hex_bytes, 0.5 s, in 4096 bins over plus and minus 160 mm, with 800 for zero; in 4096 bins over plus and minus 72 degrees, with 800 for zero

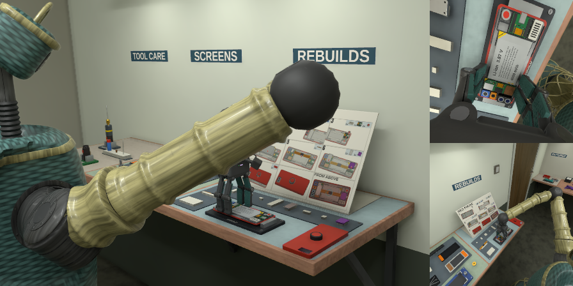R 36 458 1214, 0 100 0, -73 0 -68, 67. Camera 494, -1 23 97, 100 4 0

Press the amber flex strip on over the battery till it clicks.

77A7B673081E7DC899C12
